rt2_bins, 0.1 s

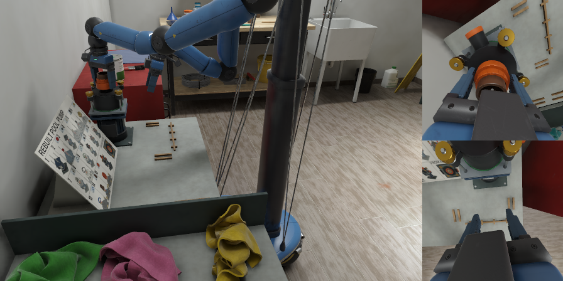R 414 -182 232, 32 3 -95, 10 -99 1, 58. L 598 -164 260, 0 1 -100, -80 60 0, 77. Base. Camera 364 1144 724, -14 -85 -50, -99 16 1

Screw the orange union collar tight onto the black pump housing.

0 128 128 128 128 128 128 97 128 128 128 128 128 172 47 128 128 128
